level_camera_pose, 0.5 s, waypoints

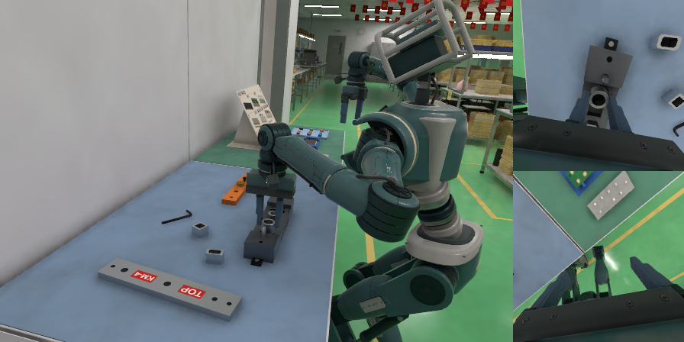R 369 231 1329, 0 100 0, 65 0 76, 110. L 51 394 772, 0 100 0, -97 0 25, 33. Base. Camera 458, 2 33 94, 100 -5 0
R592558582500600500565500576110 L513599443500600500403500525033 B500500500

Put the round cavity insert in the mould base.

L512600444500600500403500525000
